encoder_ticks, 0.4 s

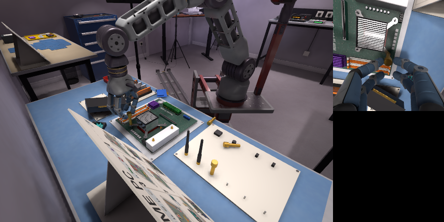R joints 57 34 80 0 66 -23, 661 -528 76, 1 0 -100, 83 -56 1, 19, tips 18 -17 147, 18 18 147, -18 17 146, -18 -18 146. Torso joints 260. Base. Camera 1159 -365 439, -81 -1 -59, -1 100 -1
2697,2433,2962,2051,2795,1781,19,18,-17,147,18,18,147,-18,17,146,-18,-18,146,260,0,0,2048

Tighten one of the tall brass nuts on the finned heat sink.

2685,2449,2933,2051,2806,1200,20,18,-17,147,18,18,147,-18,17,146,-18,-17,146,260,0,0,2048
